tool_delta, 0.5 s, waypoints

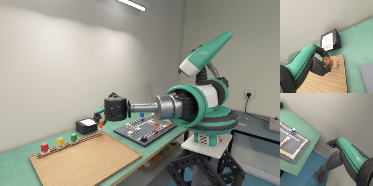R 394 85 1295, 0 100 0, -75 0 66, 96, tips 15 -12 123, 21 106 124, 4 106 125, -13 107 122, -28 104 102. L -253 428 970, -3 100 -2, 95 2 -31, 27, tips 15 -26 124, 24 -68 125, 6 -68 124, -10 -42 56, -22 -42 51. Base. Camera 1351, 1 21 98, 100 -3 0

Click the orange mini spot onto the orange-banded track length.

R499500499500500500500 L568586488507493541486t503475492i498514496m499511496r499498499l501501501 B500501500
